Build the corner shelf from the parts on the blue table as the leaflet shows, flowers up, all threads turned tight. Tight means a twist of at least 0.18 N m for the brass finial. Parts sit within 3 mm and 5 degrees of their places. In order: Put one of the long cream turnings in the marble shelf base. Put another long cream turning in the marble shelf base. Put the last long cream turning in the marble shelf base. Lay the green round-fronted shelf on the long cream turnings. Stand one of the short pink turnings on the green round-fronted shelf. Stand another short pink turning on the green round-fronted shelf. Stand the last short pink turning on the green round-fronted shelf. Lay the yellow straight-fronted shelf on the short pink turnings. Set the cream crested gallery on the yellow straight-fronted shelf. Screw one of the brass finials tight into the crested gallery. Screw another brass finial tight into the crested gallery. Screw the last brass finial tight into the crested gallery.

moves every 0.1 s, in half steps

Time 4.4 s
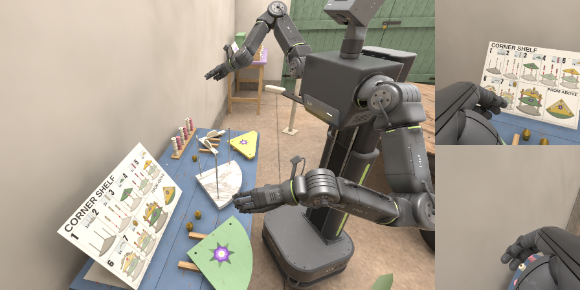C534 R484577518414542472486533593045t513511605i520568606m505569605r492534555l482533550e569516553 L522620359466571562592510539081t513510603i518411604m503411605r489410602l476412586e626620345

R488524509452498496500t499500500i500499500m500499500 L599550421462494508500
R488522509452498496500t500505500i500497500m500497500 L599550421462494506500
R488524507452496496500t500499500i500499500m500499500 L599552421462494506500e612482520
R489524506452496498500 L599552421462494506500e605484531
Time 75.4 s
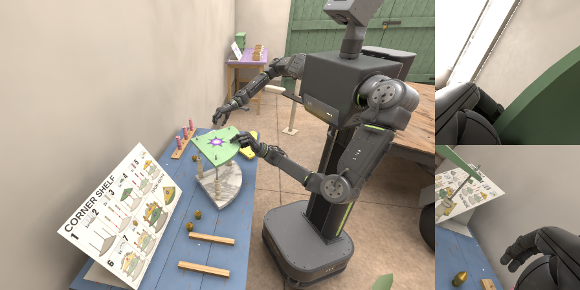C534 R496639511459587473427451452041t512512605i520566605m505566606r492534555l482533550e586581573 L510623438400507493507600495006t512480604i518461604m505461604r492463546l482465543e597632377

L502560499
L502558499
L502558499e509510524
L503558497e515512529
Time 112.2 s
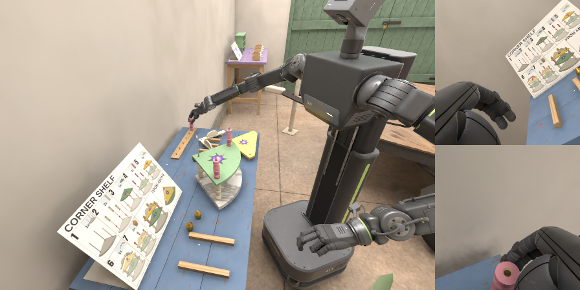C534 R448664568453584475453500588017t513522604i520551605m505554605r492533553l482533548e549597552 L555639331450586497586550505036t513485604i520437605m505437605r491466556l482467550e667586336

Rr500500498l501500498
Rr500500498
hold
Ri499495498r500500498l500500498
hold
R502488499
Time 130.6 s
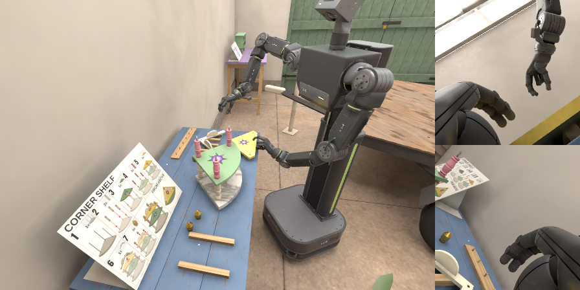C534 R504639550458587472428450452043t513511605i520567605m505567606r491534555l482533550e569554607 L547674512413521544518598491040t513487604i520435605m505434605r491466556l482467550e620640441

L464498518e462490531
L466498517e462488529
L474498512
L484500508
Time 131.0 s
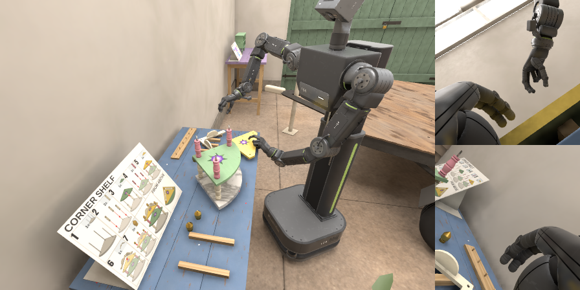C534 R504639550458587472428450452043t513511605i520567605m505567606r491534555l482533550e569554607 L542674515413521544518598491040t513487604i520435605m505434605r491466556l482467550e614638446

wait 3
L502498499
Lt500501501
hold
Lt500495500i500505500m500504500
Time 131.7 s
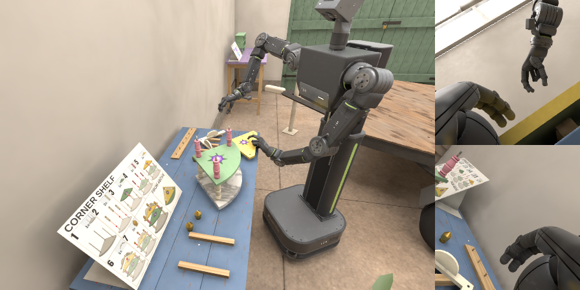C534 R504639550458587472428450452043t513511605i520567605m505567606r491534555l482533550e569554607 L541674516413521544519598491040t512487605i520435605m505434605r491466556l482467550e613638447

hold
Lt500499499i500505500m500504500
Lt500501500i500505500m500504500
Li500504500m500504500
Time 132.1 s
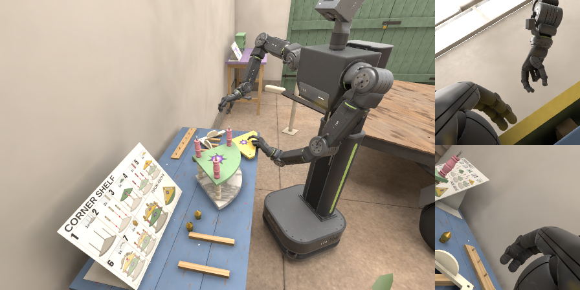C534 R504639550458587472428450452043t513511605i520567605m505567606r491534555l482533550e569554607 L541674516413521544519598491033t512486604i520441605m505439605r491466556l482467550e613638447

Li500505500m500504500
Li500505500m500504500
Li500505500m500504500
Li500505500m500504500
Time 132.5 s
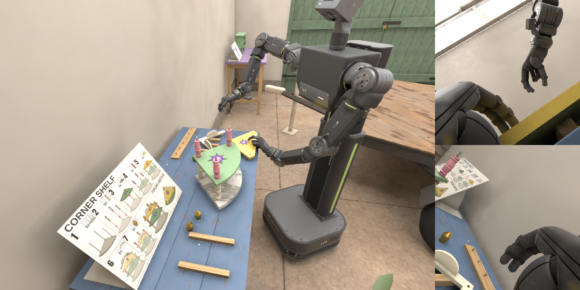C534 R504639550458587472428450452043t513511605i520567605m505567606r491534555l482533550e569554607 L541674516413521544519598491028t512486605i520447605m505444605r491466556l482467550e613638447

Li500505500m500504500
Li500505500m500504500
Li500505500m500504500
Li500505500m500504500
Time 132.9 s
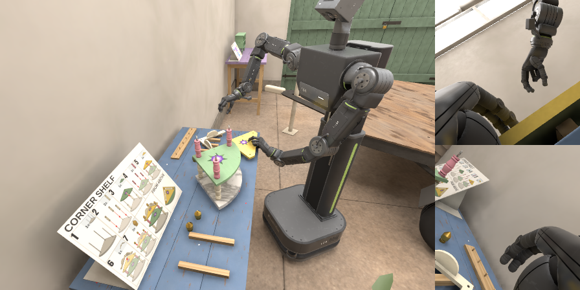C534 R504639550458587472428450452043t513511605i520567605m505567606r491534555l482533550e569554607 L541674516413521544519598491022t512486605i520453605m505449605r491466556l482467550e613638447

Li500505500m500504500
Li500505500m500504500
Lm500504500
Lm500504501
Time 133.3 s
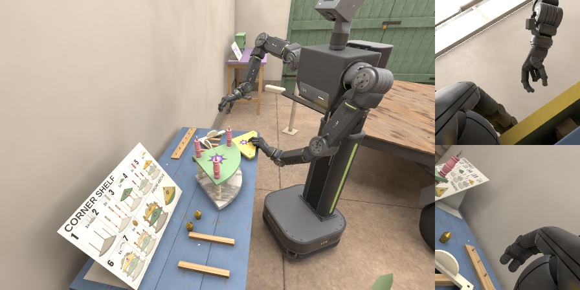C534 R504639550458587472428450452043t513511605i520567605m505567606r491534555l482533550e569554607 L541674516413521544519598491017t512486605i520458606m505454605r491466556l482467550e613638447

Lm500504500
Lt500492499i499503499m500501499
Lt501481496i497508496m499505496r500500498l500500499
Lt503470491i496513494m499509494l500500498
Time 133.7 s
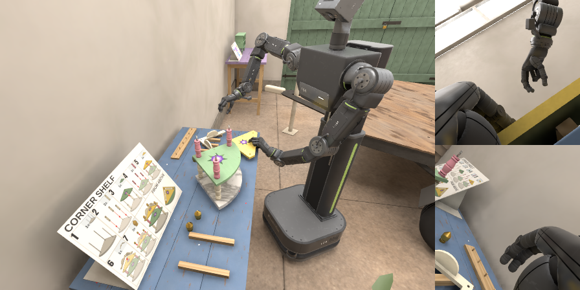C534 R504639550458587472428450452043t513511605i520567605m505567606r491534555l482533550e569554607 L541674516413521544519598491009t512481604i519460605m505458603r491466555l482467549e613638447

Lt504465486i495516491m499512492r500500497
Lt504468487i495518491l501500498
Lt504467486i493520489m499512494r500500498l501500498
Lr500500498
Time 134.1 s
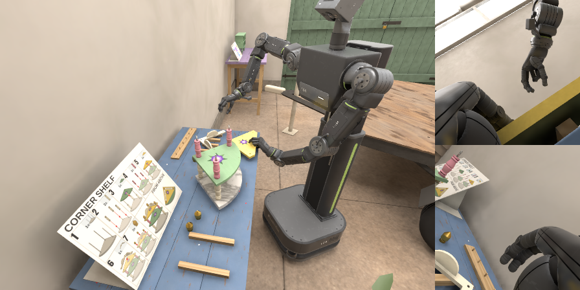C534 R504639550458587472428450452043t513511605i520567605m505567606r491534555l482533550e569554607 L541674516413521544518598491006t512480604i520461604m505460603r492466553l483467547e613638447

Li493518490r500500498l500500498
Lt504465485r500500498l500500498
hold
L502498499i493516491r500500498l500500498
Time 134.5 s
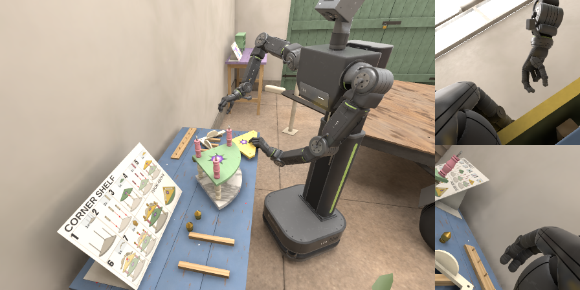C534 R504639550458587472428450452043t513511605i520567605m505567606r491534555l482533550e569554607 L541674516413520544518598491006t513480604i520461604m505461603r492466551l482467545e613638447

L502486499498500505500
L502474499495500510500
L502460499494500517500r500499498l500499499
L502452499493502522500
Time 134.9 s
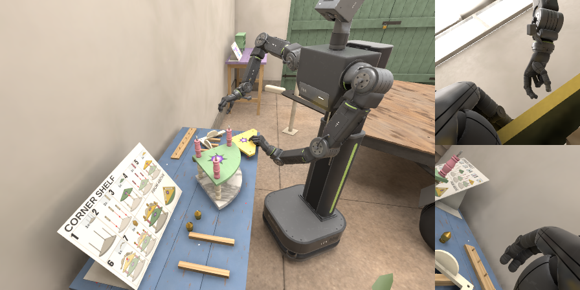C534 R504639550458587472428450452043t513511605i520567605m505567606r491534555l482533550e569554607 L541669516412516544512599488006t513480604i520461604m505461603r492465550l482466543e613638445

L504452499493502522500
L503458497496502518500
L502470499r500499498l500499500
L502484499498500507500
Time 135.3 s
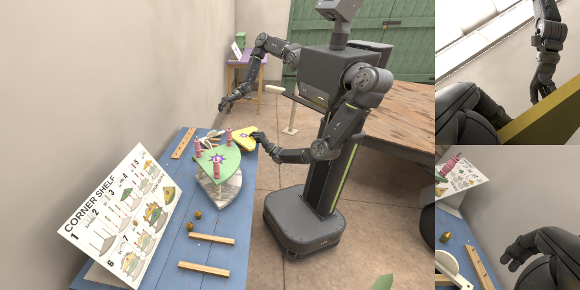C534 R504639550458587472428450452043t513511605i520567605m505567606r491534555l482533550e569554607 L541663515411510544503599485006t513480604i520461604m505461603r492464549l482465543e612638441

hold
hold
hold
hold
Le486496497
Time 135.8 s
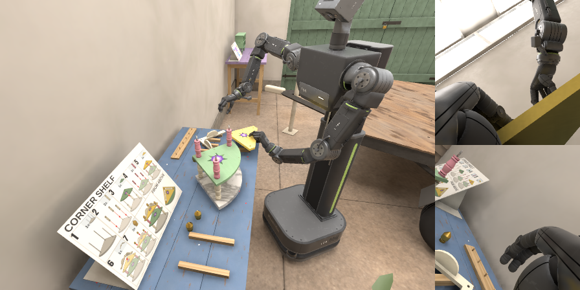C534 R504639550458587472428450452043t513511605i520567605m505567606r491534555l482533550e569554607 L541663516411509544502599485006t513480604i520461604m505461603r492463548l482465543e612638441

Le476494494
L501492497
L500476494
L499450492500502500500
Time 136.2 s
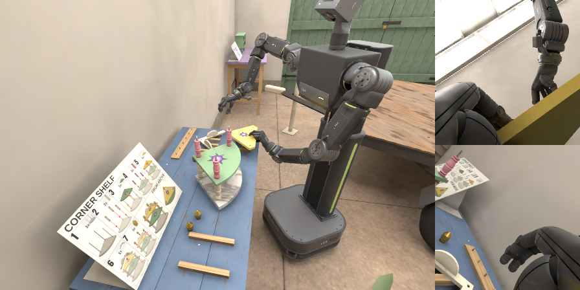C534 R504639550458587472428450452043t513511605i520567605m505567606r491534555l482533550e569554607 L541662515411509544502599485006t513480604i520461604m505461603r492463548l482465543e609638439

L497418486502502499500
L494390483
L493370481
L492360479503502501500
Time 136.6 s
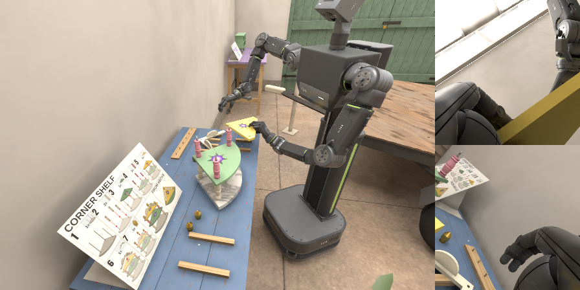C534 R504639550458587472428450452043t513511605i520567605m505567606r491534555l482533550e569554607 L539643513411510544504599485006t513480604i520461604m505461603r492463548l482465543e611637427

L494356479503502501500
L494354477504502500500
L494356477
L493356475502502499500
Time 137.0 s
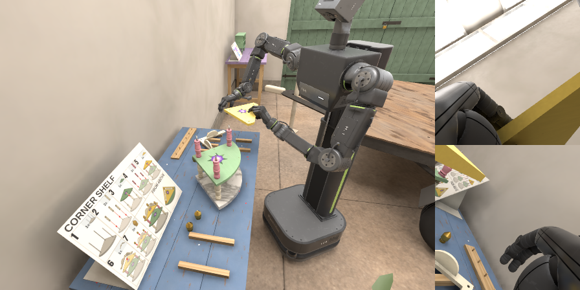C534 R504639550458587472428450452043t513511605i520567605m505567606r491534555l482533550e569554607 L537619509412511545505599486006t513480604i520461604m505461603r492463548l482465543e612636420

L489358470
L484362461502500499500
L478368446504500500500e500500504
L471376432504502500500e479490484
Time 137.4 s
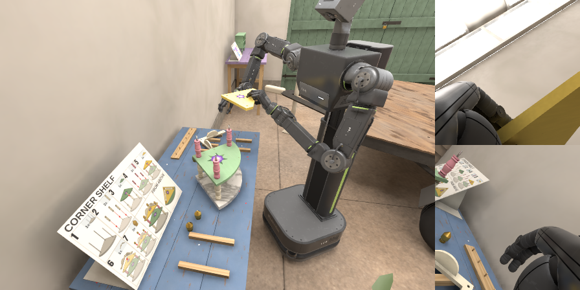C534 R504639550458587472428450452043t513511605i520567605m505567606r491534555l482533550e569554607 L534599504412512546507599487006t513480604i520461604m505461603r492463548l482465543e614637420

L465390417e456470450
L456408403503502501500e447456426
L449432391502500499500
L444454382504500499500
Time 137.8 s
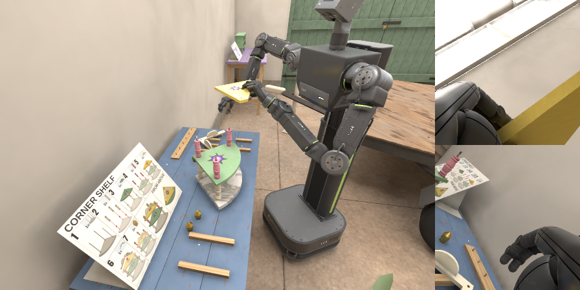C534 R504639550458587472428450452043t513511605i520567605m505567606r491534555l482533550e569554607 L525582486413512547507599488006t513480604i520461605m505461603r492463548l482465543e607630409

L440474377
L438488374502500499500t502464484i493516491r500500499
L437502374502500499500
L437514374501500497500
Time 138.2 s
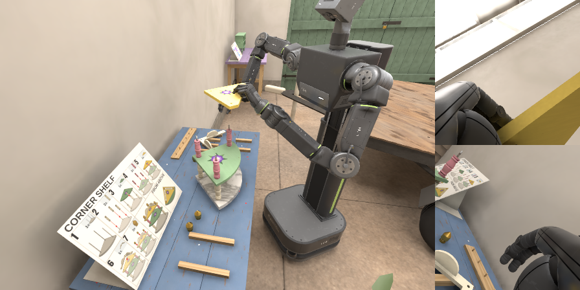C534 R504639550458587472428450452043t513511605i520567605m505567606r491534555l482533550e569554607 L514580465413512548508599489006t513480604i520461604m505461603r492463548l482465543e609628402

L437532376503500497500
L444550382
L451576397503500497500
L459596413e501518549
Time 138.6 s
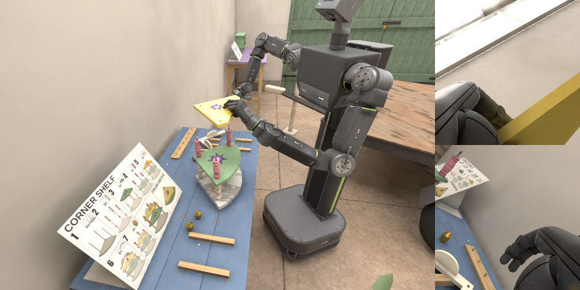C534 R504639550458587472428450452043t513511605i520567605m505567606r491534555l482533550e569554607 L504589446414514549510599489006t513480604i520461604m505461603r492463548l482465543e611634413

L468606431e500510528
L476602447502498499500e500502511
L488584466e501500504
L496562482
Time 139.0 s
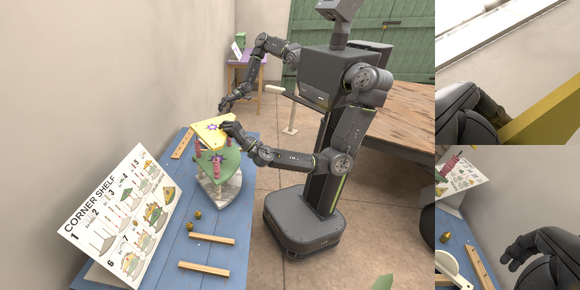C534 R504639550458587472428450452043t513511605i520567605m505567606r491534555l482533550e569554607 L500605438414514549510599490006t513480604i520461604m505461603r492463548l482465543e611635416

L500534494
hold
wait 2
L504498499
hold
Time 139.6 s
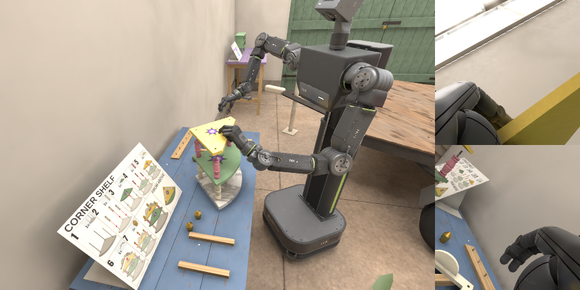C534 R504639550458587472428450452043t513511605i520567605m505567606r491534555l482533550e569554607 L499609437414514549510599490006t513480604i520461604m505461603r492463548l482465543e611635417

hold
hold
hold
L504496499
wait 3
L502504499
L502508499
